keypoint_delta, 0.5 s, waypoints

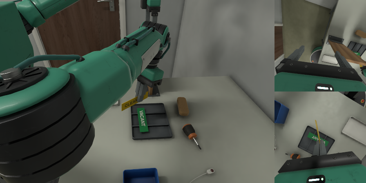R 11 361 424, -17 97 -15, -67 -1 74, 1. L 62 224 764, 0 100 0, 16 0 -99, 110. Camera 473, 1 62 78, 100 -1 0

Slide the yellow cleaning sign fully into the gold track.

R523476481459496553494496554 L500500500500499500500499500
